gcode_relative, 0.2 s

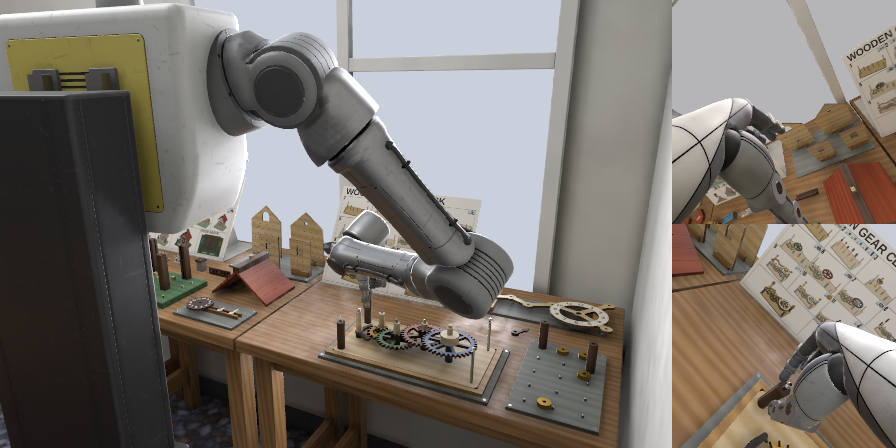R 538 -208 69, 0 2 -100, 100 9 0, 15, tips 15 29 134, 17 73 135, 7 48 70, -11 45 63. L 649 202 370, 0 0 -100, -100 0 0, 104, tips 9 10 133, 25 -112 135, 6 -113 135, -11 -113 131. Base. Camera -565 -525 607, 90 32 -29, 33 -94 -2

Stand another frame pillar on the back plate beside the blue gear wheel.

T1 G91 G1 X0.0 Y0.0 Z0.0 A0.0 B0.0 C0.0 S18.4
T1 M100 (index) -1.0 0.2 1.0
T1 M100 (middle) -1.0 -0.9 6.4
T1 M100 (ring) 0.1 -1.1 3.7
